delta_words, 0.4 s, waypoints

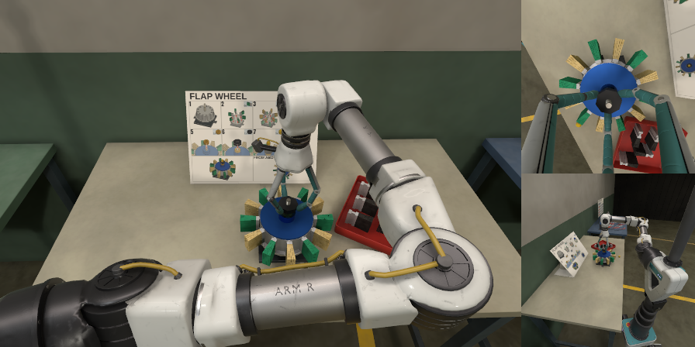R 75 598 507, 0 100 0, 73 0 69, 40, tips 0 -26 198, 24 14 199, -23 13 199. Base. Camera 752, 1 69 72, 100 -1 0

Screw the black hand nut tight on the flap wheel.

R away 1 cw 56 close 15t500534488i456474479m542477480 B500500500
